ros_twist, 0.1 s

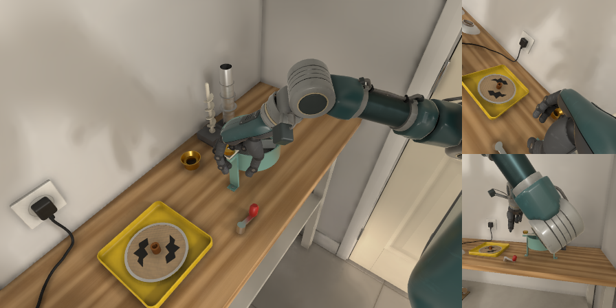R 425 -58 181, -1 12 -99, 89 46 5, 31, tips 14 24 124, 24 70 125, 7 70 125, -10 40 62, -22 40 56. Base. Camera 122 220 640, 53 -46 -71, -69 -73 -4

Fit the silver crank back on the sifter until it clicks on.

twist: {linear: {x: -0.060, y: 0.039, z: -0.203}, angular: {x: 0.27, y: 0.02, z: -0.08}}
gripper: {position: 0.031}
thumb: {thumb_x: 0.000, thumb_y: 0.000, thumb_z: 0.000}
index: {index_x: 0.000, index_y: 0.000, index_z: 0.000}
middle: {middle_x: 0.000, middle_y: 0.000, middle_z: 0.000}
ring: {ring_x: 0.000, ring_y: 0.000, ring_z: 0.000}
little: {little_x: 0.000, little_y: 0.000, little_z: 0.000}
cmd_vel: {linear: {x: 0.000, y: 0.000}, angular: {z: 0.00}}
